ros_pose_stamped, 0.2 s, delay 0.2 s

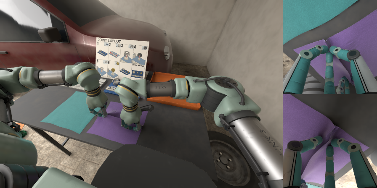R 353 154 16, 1 0 -100, -100 -5 -1, 18, tips 0 -28 147, 10 5 147, -10 6 147. L 363 326 37, 0 0 -100, 100 5 0, 4, tips 0 8 147, 9 -6 147, -9 -7 147. Base. Head 18 42. Camera 105 29 483, 71 23 -67, 31 -95 0
right_pose: {position: {x: 0.3527, y: 0.1540, z: 0.0156}, orientation: {x: -0.723, y: 0.690, z: -0.001, w: 0.003}}
right_gripper: {position: 0.0178}
right_thumb: {thumb_x: 0.0000, thumb_y: -0.0276, thumb_z: 0.1473}
right_index: {index_x: 0.0104, index_y: 0.0053, index_z: 0.1469}
right_middle: {middle_x: -0.0099, middle_y: 0.0056, middle_z: 0.1468}
left_pose: {position: {x: 0.3626, y: 0.3258, z: 0.0373}, orientation: {x: -0.689, y: -0.725, z: -0.001, w: 0.001}}
left_gripper: {position: 0.0043}
left_thumb: {thumb_x: 0.0000, thumb_y: 0.0082, thumb_z: 0.1466}
left_index: {index_x: 0.0088, index_y: -0.0065, index_z: 0.1471}
left_middle: {middle_x: -0.0091, middle_y: -0.0067, middle_z: 0.1470}
base: {forward: 0.0000, left: 0.0000, turn_left: 0.000}
head: {pan: 0.314, tilt: 0.732}

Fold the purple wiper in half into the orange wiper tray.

right_pose: {position: {x: 0.3545, y: 0.1543, z: 0.0171}, orientation: {x: -0.724, y: 0.690, z: 0.001, w: 0.000}}
right_gripper: {position: 0.0162}
right_thumb: {thumb_x: 0.0000, thumb_y: -0.0249, thumb_z: 0.1472}
right_index: {index_x: 0.0105, index_y: 0.0054, index_z: 0.1471}
right_middle: {middle_x: -0.0100, middle_y: 0.0058, middle_z: 0.1469}
left_pose: {position: {x: 0.3625, y: 0.3258, z: 0.0372}, orientation: {x: -0.689, y: -0.725, z: -0.001, w: 0.001}}
left_gripper: {position: 0.0000}
left_thumb: {thumb_x: 0.0000, thumb_y: 0.0045, thumb_z: 0.1448}
left_index: {index_x: 0.0083, index_y: -0.0045, index_z: 0.1467}
left_middle: {middle_x: -0.0089, middle_y: -0.0044, middle_z: 0.1464}
base: {forward: 0.0000, left: -0.0001, turn_left: 0.000}
